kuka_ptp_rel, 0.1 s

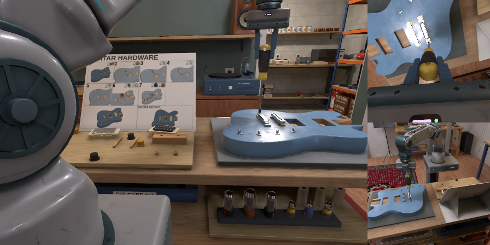R joints 24 50 -25 47 20 87 152, 605 -348 1117, 0 0 -100, 25 97 -1, 31. Torso joints 546. Camera -96 -152 1134, 95 7 -31, 7 -100 -2

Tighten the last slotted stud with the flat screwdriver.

PTP_REL {A1 0.57, A2 0.11, A3 1.00, A4 -0.59, A5 -0.78, A6 0.35, A7 -5.30}
GRIP(21.7)
